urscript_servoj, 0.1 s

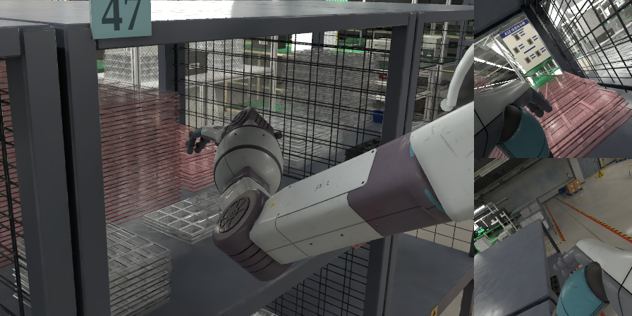R joints 40 144 31 141 -79 100 10, 439 -339 1434, 80 -30 -52, -40 -91 -9, 119, tips 21 -14 152, 30 130 154, 6 130 155. L joints 80 0 -57 68 -2 -55 51, 949 -215 903, 44 -9 -89, -87 18 -45, 119, tips 21 14 152, 30 -130 153, 6 -132 154. Torso joints 448. Camera -20 819 1363, 61 -73 -30, -76 -65 2
servoj([0.6926, 2.5077, 0.5448, 2.4649, -1.3803, 1.7491, 0.1794]) # right
rq_move(0) # right
set_thumb([0.021, -0.014, 0.152]) # right
set_index([0.030, 0.130, 0.154]) # right
set_middle([0.006, 0.130, 0.155]) # right
servoj([1.4040, -0.0039, -0.9871, 1.1918, -0.0356, -0.9528, 0.8966]) # left
rq_move(0) # left
set_thumb([0.021, 0.014, 0.152]) # left
set_index([0.030, -0.130, 0.153]) # left
set_middle([0.006, -0.132, 0.154]) # left
set_torso([0.448])

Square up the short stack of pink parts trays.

servoj([0.6913, 2.5073, 0.5438, 2.4627, -1.3823, 1.7487, 0.1780]) # right
servoj([1.4039, -0.0076, -0.9876, 1.1820, -0.0167, -0.9607, 0.8865]) # left
rq_move(21) # left
set_index([0.030, -0.119, 0.156]) # left
set_middle([0.006, -0.122, 0.156]) # left
